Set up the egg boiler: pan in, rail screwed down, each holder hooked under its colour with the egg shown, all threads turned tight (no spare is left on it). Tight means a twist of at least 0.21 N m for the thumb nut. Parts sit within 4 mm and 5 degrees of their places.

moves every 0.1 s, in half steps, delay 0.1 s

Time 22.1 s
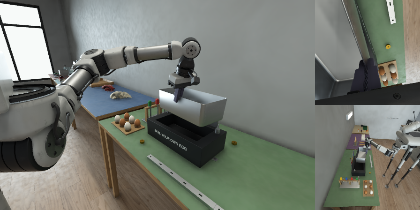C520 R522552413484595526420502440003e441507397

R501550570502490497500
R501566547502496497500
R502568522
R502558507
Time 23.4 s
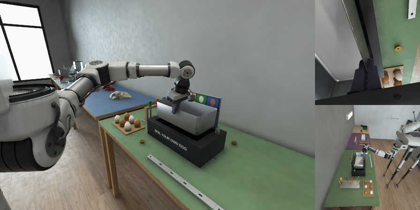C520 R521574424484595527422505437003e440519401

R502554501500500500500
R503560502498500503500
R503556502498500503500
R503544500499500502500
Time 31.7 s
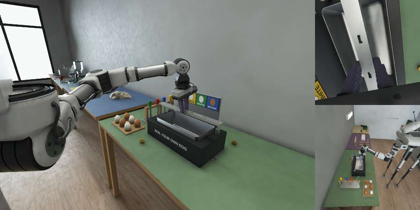C520 R538570433513598511424518438025e446526402

R550538568
R538542546
R522532523
hold
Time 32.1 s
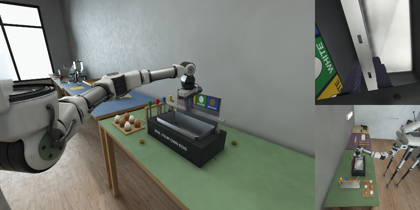C520 R547578445513598512424518438025e458530400

hold
R500498500
hold
hold
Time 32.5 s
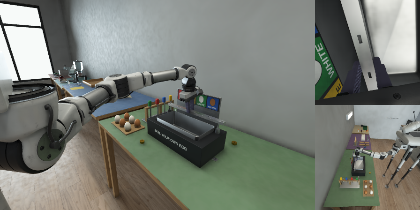C520 R548579446514598512424518438025e459530400

R498498499
R495498503498502499500
R494498508
R493500509498502499500
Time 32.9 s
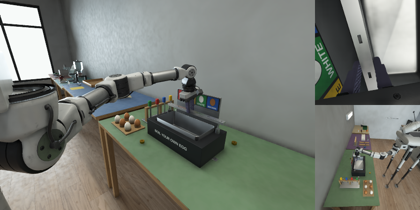C520 R547579447514598512423518438025e458531400

R492500507498502499500
R492500507
R496502505498500499500
R499506502
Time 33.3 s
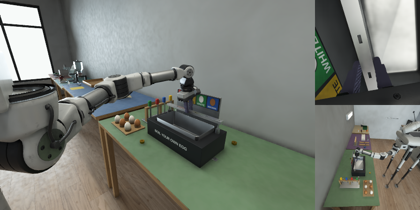C520 R546579448515598511423518439025e457531400

R501508498
R501506498
R500506500
R500508500
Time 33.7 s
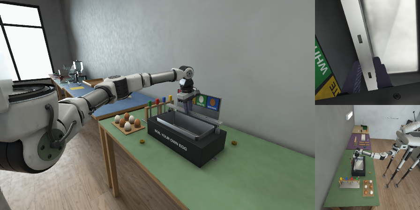C520 R546581448515598511423518439025e457532400

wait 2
R500506500
R500502500
R498500499
hold
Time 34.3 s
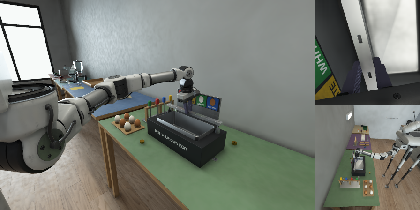C520 R546581448515598511423518439025e457532400

R498500499498498499500
R498500499
R500498500500500500500
R502498501500502500500
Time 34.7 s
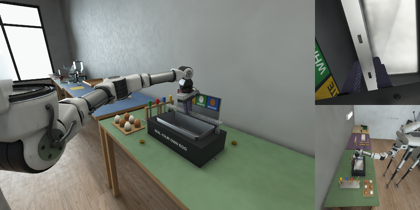C520 R545581448515598510424518438025e457532400

R503498502
R503498502500502500500
R500498500
R497498498500500500500
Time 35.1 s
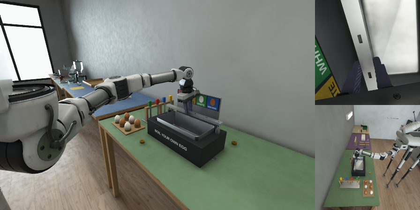C520 R546581449515598509423518438025e457532400

R495498496501498498500
R495498496
R498500499
R502500501499504502500
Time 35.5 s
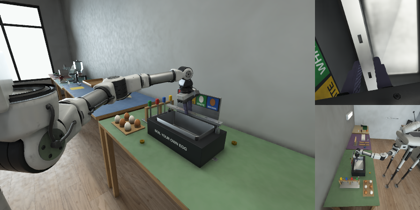C520 R545581448516598511424519438025e456532401

R505500504497506500500
hold
hold
R500498500
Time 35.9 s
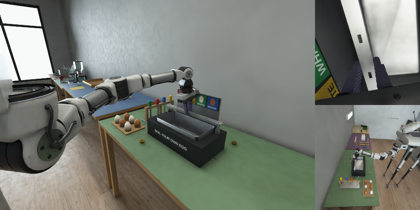C520 R546582449516598508423517439024e458533400

R498498499501500498500
hold
hold
R498498499500500500509
hold
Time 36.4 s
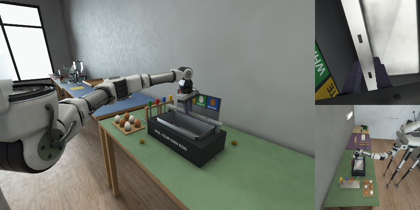C520 R546582448516598509423518439024e457533400

R499500502
R499504502
R500506500
R500508500
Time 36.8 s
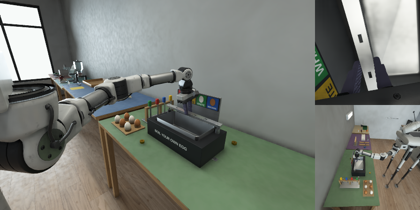C520 R545583449516598509423518438025e457533400

R500508500
R500510500
R500512500
R500510500
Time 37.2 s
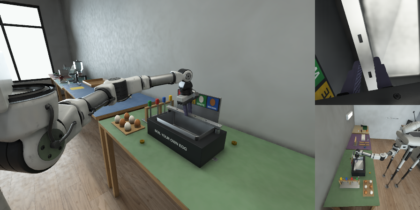C520 R545585449516598509423518439025e457534400

R500508500
R500506500
R500506500500500500508
R500508500
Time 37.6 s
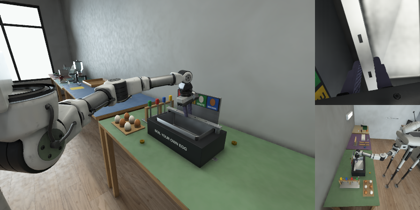C520 R546586449516598509423518438025e457535401

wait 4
R500498500500500500500
hold
hold
hold
R500500500500500500510
R500500500500500500508
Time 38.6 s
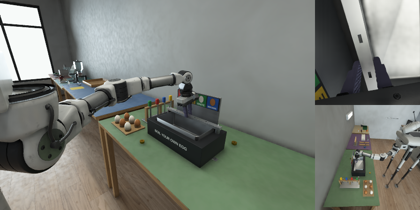C520 R546587449516598509424518438025e457535401

hold
hold
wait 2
R500498500
R498482499
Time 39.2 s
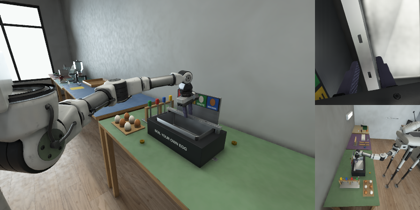C520 R546587449516598509424518438033e457535401

R496460499
R493426497
R493400497500500500513
R494382498
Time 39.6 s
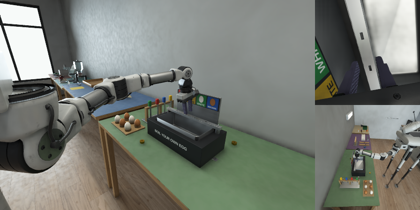C520 R545576448516598509424518438033e456528400

R498378499
R503378500
R504386498
R501408498
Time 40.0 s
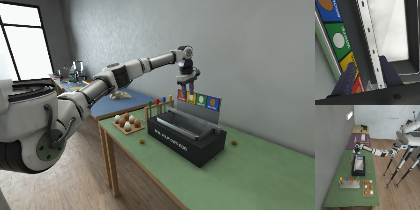C520 R544550448516598509424518438046e462515396

R498436499
R500468500
hold
hold
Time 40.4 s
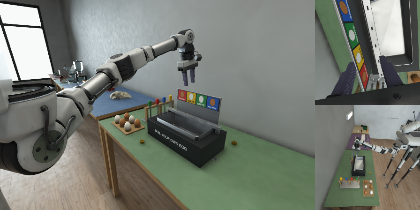C520 R544538448516598509424518438046e466511393

hold
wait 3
R499502502
hold
hold
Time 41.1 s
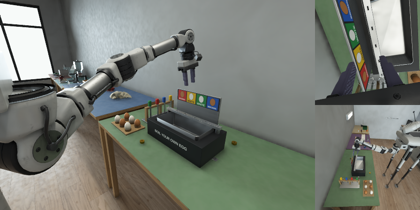C520 R544539448516598509424518438046e465511393

hold
hold
B506495500
B516487500
B528477500
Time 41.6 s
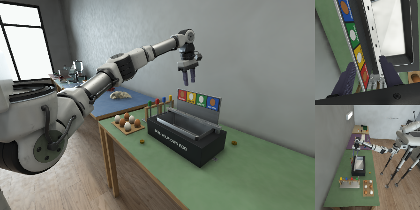C520 R547538448516598509424519438046e469511393

B537470499
B543465499
B545463500
B544464500
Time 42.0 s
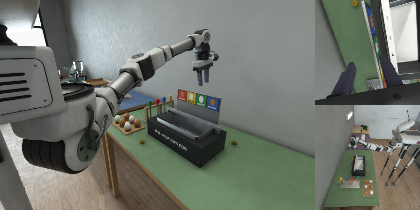C520 R570539449516598509424518438046e491511394

B539468500
B531475499
B520483500
B509493500
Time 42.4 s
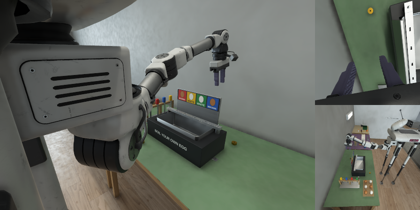C520 R587539449516598509423518438046e506511394

hold
hold
hold
hold
